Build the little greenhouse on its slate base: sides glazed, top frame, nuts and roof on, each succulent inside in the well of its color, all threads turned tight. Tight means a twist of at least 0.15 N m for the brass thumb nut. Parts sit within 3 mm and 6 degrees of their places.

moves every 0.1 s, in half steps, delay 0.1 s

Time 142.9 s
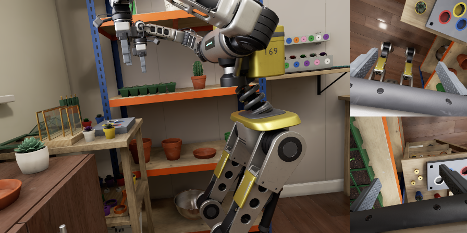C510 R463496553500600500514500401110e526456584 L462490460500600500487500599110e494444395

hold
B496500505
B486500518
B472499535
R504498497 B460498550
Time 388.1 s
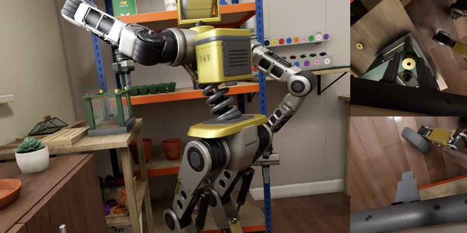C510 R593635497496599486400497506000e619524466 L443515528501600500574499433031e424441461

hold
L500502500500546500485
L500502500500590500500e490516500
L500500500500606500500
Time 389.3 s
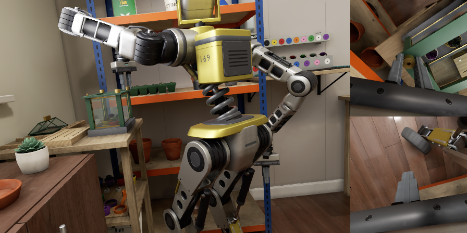C510 R593635497496599486400497506000e619524465 L443515528500600500422500437021e419451461

L500502500500608500500
L500502500500608500500
L500502500500608500500
L500502500500608500500
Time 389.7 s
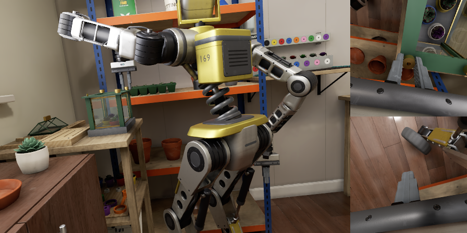C510 R593635497496599486400497506000e619524466 L443515528500600500400500503021e417454462

L498502500500608500500e494516499
L498502500500608500500
L498502500500606500500
L498502500500606500500e496512501
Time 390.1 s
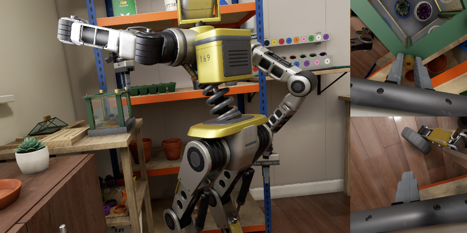C510 R593635497496599486400497506000e619524466 L443515528500600500441500581021e416458462

L498502500500608500500
L498502500500608500500
L500502500500608500500e498510502
L500502500500608500500
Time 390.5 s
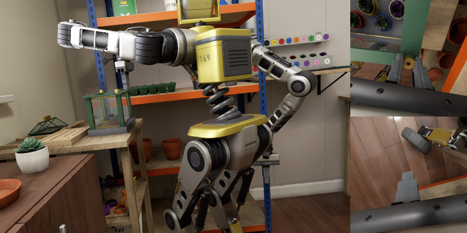C510 R593635497496599486400497506000e619524466 L443515528500600500518500598021e415461462

L500502500500608500500
L500502500500608500500
L500502502500608500500e498506502
L500502502500608500500
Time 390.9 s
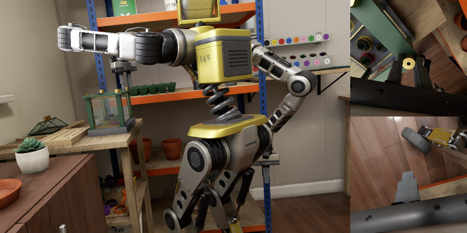C510 R593635497496599486400497506000e619524465 L443515528500600500584499555021e414464462

L500502502500600500500
L500502500500562500500
L500502502500522500500
hold
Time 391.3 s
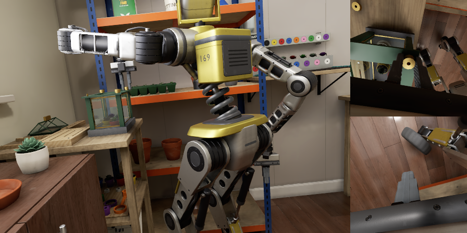C510 R593635497496599486400497506000e619524466 L443515528501600500600499492021e414465463

hold
L500502502500456500510
L500502502500410500500e501490496
L500502502500392500500
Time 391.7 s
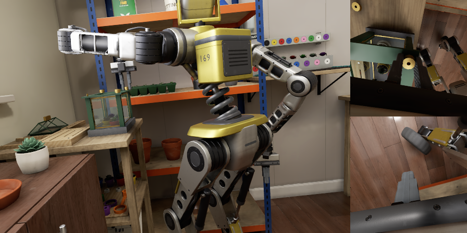C510 R593635497496599486400497506000e619524466 L443515528501600500600500502021e414465463

L500500500500392500500
L500500500500392500500e504484499
L500500500500392500500
L500498500500392500500
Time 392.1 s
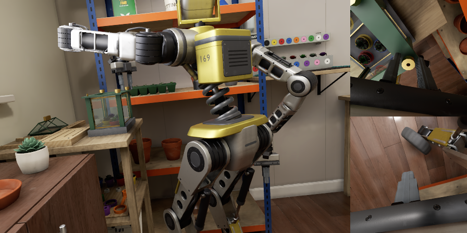C510 R593635497496599486400497506000e619524465 L443516529500600500568500574031e414462462

L500500498500392500500
L500500500500392500500e504484497
L500500500500392500500
L500498500500392500500
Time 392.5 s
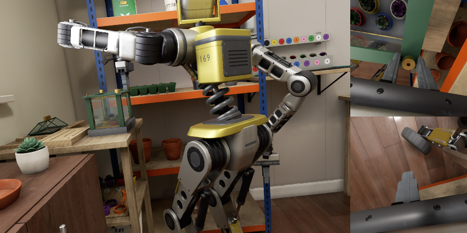C510 R593635497496599486400497506000e619524466 L443516528500600500503500600031e415460462

L500500500500394500500
L500500500500394500500e506484499
L500500500500392500500
L500498500500392500500
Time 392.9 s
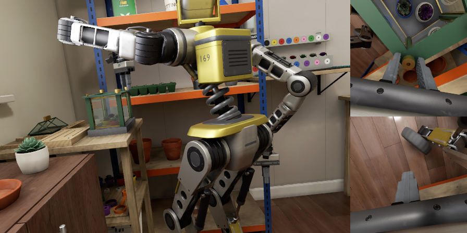C510 R593635497496599486400497506000e619524466 L443515528500600500423500564031e416457462

L500500500500392500500
L500500500500392500500e508480498
L500500500500392500500
L500498500500392500500
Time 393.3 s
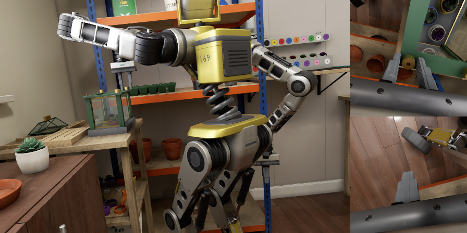C510 R593635497496599486400497506000e619524465 L443515528500600500400500498031e417453461

L500500500500394500500
L500500500500394500500e510478500
L500500500500392500500
L500500500500392500500
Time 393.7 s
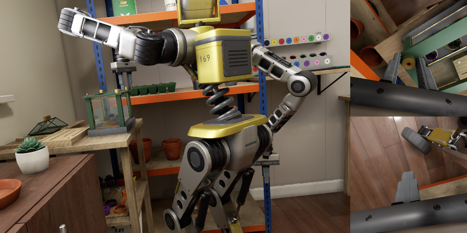C510 R593635497496599486400497506000e619524465 L443515528500600500439500420031e419449461

L500500500500392500500
L500500500500392500500
L500500500500392500500e515476501
L500500500500394500500
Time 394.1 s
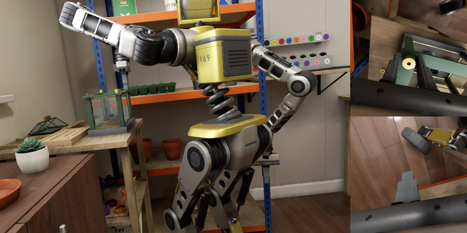C510 R593635497496599486400497506000e619524466 L443515528500600500516500401031e421446461

L500498500500400500500
L500500500500438498500
L500500500500478498500
hold
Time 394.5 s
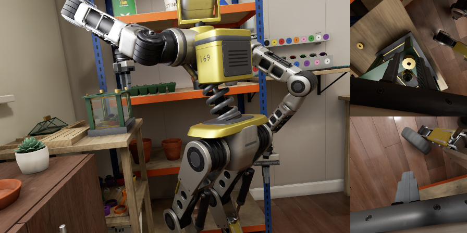C510 R593635497496599486400497506000e619524466 L443515528500600500574500432031e424441461

hold
L500500500500546502485
L500500500500590502500
L500502500500606500500
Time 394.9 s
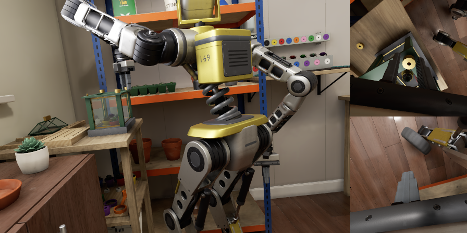C510 R593635497496599486400497506000e619524466 L443515528500600500566500425023e423442461

L500502500500606500500e490518500
L500502500500608500500
L500502500500608500492
L500502500500608500500
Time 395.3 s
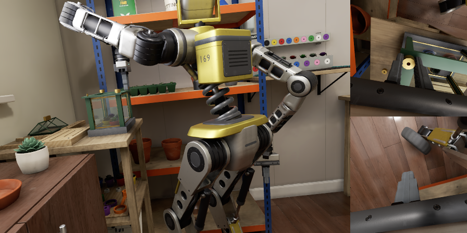C510 R593635497496599486400497506000e619524465 L443515528500600500491500400021e420447461

L500502500500608500500
L500502500500608500500e494512501
L500502500500608500504
L500502500500608500500
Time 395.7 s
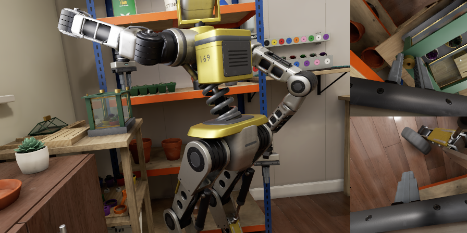C510 R593635497496599486400497506000e619524465 L443515528500600500422500437021e418451461

L500502500500606500500
L500502500500606500500
L500502500500608500500e494516501
L500502500500608500500
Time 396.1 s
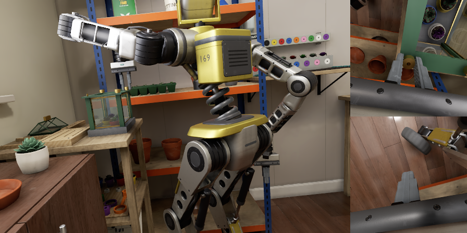C510 R593635497496599486400497506000e619524466 L443515528500600500401500513021e417455461

L500502500500608500500
L500502500500608500500e496510501
L500502500500608500500
L500502500500608500500
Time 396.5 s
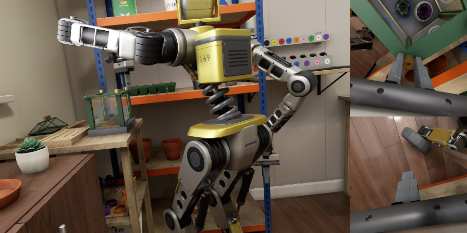C510 R593635497496599486400497506000e619524466 L443515528500600500441500581021e416458462

L500502500500608500500
L500502500500608500500e498510500
L500502500500606500500
L500502500500606500500
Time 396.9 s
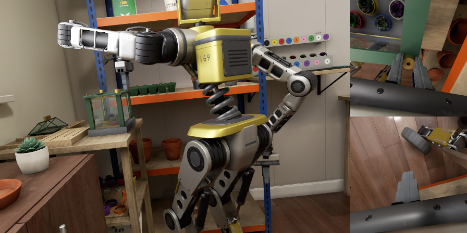C510 R593635497496599486400497506000e619524466 L443515528500600500518500598021e415461462

L500502500500608500500
L500502500500608500500e498506500
L500502500500608500500
L500502500500608500500
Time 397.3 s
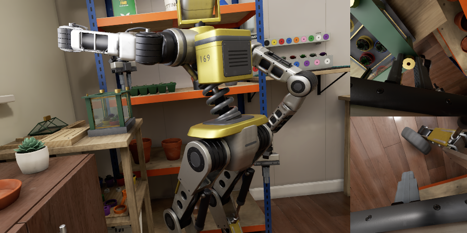C510 R593635497496599486400497506000e619524465 L443515528500600500577500564021e414463462

L500502500500600500500
L500502500500562500500
L500502500500524500500
hold
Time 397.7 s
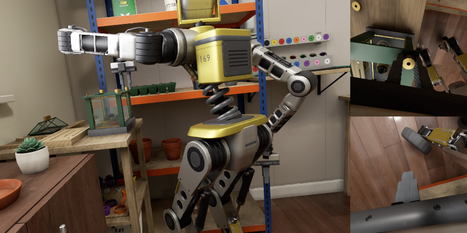C510 R593635497496599486400497506000e619524466 L443515528500600500600500492021e414465463

hold
L500502500500454500510
L500502500500410500500e502488498
L500502500500392500500
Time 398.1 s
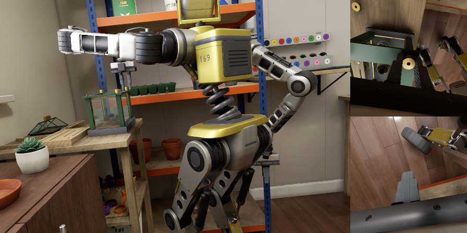C510 R593635497496599486400497506000e619524466 L443515528500600500600500494021e414465463

L500500500500392500500
L500500500500392500500e504486499
L500500500500392500500
L500500500500392500500
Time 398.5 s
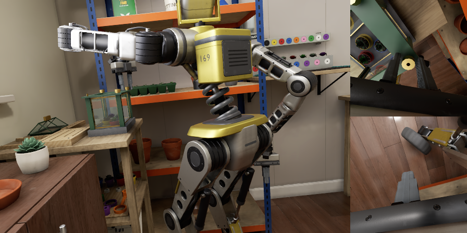C510 R593635497496599486400497506000e619524466 L443516528500600500574500567031e414462462

L498500500500392500500
L498500500500392500500e504484497
L500500500500392500500
L500500500500392500500
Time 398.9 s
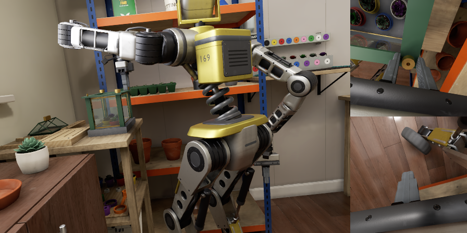C510 R593635497496599486400497506000e619524466 L443516528500600500493500600031e415460462

L500500500500394500500
L500500500500394500500e506482497
L500500500500392500500
L500500500500392500500
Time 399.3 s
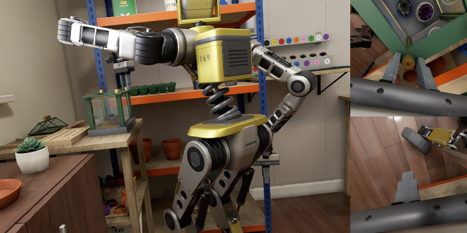C510 R593635497496599486400497506000e619524466 L443516528500600500423500564031e416457462

L500500500500392500500
L500500500500392500500
L500500500500392500500e508480500
L500500500500392500500
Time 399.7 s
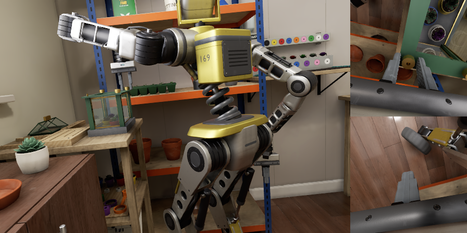C510 R593635497496599486400497506000e619524466 L443516528500600500401500488031e417454461

L500500500500394500500
L500500500500394500500
L500500500498392500500e511480502
L500500500498392500500
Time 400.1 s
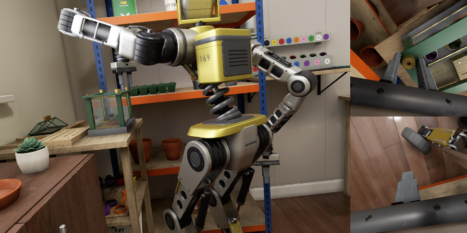C510 R593635497496599486400497506000e619524466 L443516528500600500440500420031e418450461

L500500500500392500500
L500500500500392500500
L500500500500392500500e515474501
L500500500500392500500
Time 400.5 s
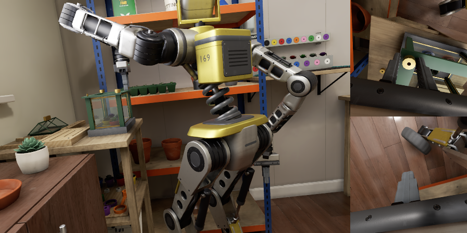C510 R593635497496599486400497506000e619524466 L443516528500600500506500400031e421446461

L500500500500400500500
L500500500500438500500
L500500500500478500500
hold
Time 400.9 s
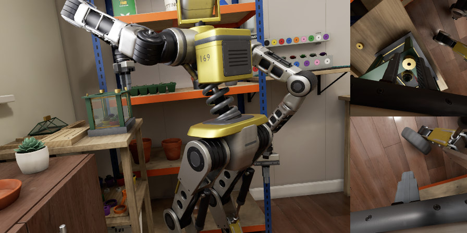C510 R593635497496599486400497506000e619524466 L443516528500600500572500431031e423442462

hold
L500500500500546500469
L500500500500590500500
L498500500500606500500
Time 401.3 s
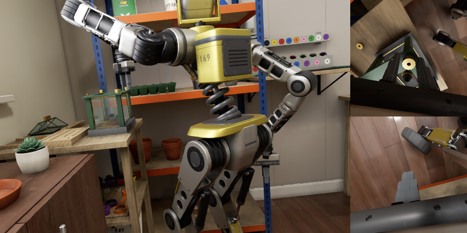C510 R593635497496599486400497506000e619524466 L443515528500600500566500425026e423443462

L498500500500608500500
L498500500500608500500e492516500
L498500500500606500500
L498500500500606502500
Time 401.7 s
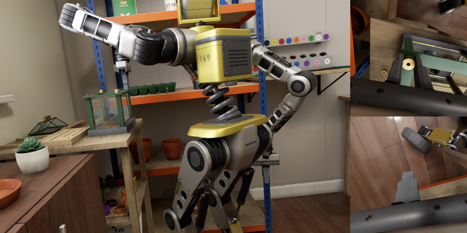C510 R593635497496599486400497506000e619524466 L443515528501600500501500400021e420447461

L498500500500608502500
L498502500500608500500
L498502502500608500500e494514499
L498502502500608500500
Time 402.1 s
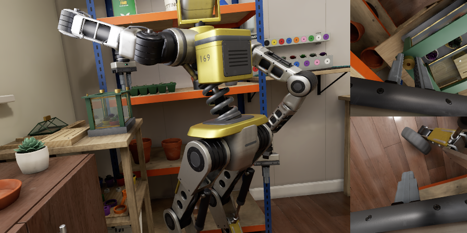C510 R593635497496599486400497506000e619524466 L443515528500600500422500437021e418452461

L498502502500608500500
L500502502502608500500
L500502502502608500500e494514499
L500502502500608500500
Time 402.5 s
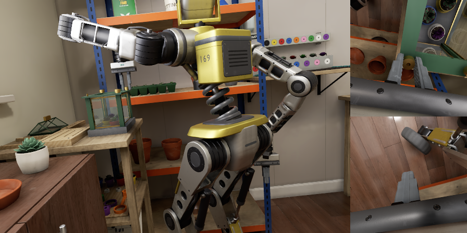C510 R593635497496599486400497506000e619524465 L443516528500600500401500513021e416455461

L500502502500606500500
L500502502500606500500
L500502502500608500500e496512501
L502502502500608500500
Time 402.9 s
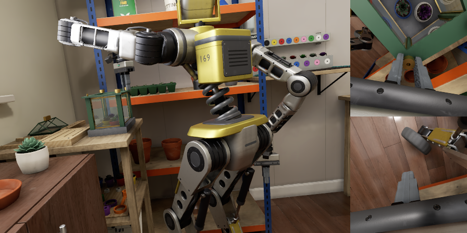C510 R593635497496599486400497506000e619524466 L443516528500600500440500580021e415459462

L502502502500608500500
L502502500500608500500e498508500
L502502500500602500500
L500502500500566500500
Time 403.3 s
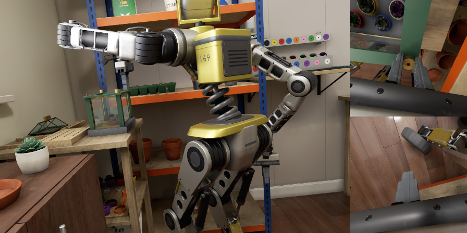C510 R593635497496599486400497506000e619524466 L443516528500600500506500600021e415461462

L500502500
hold
hold
L500502500500546500500
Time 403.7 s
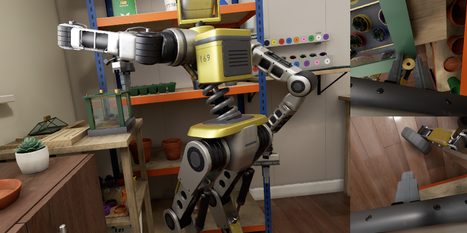C510 R593635497496599486400497506000e619524466 L443516528500600500543500590021e415462462

L500502500500584500500
L500502500500564500500
L500502500500524500500
hold
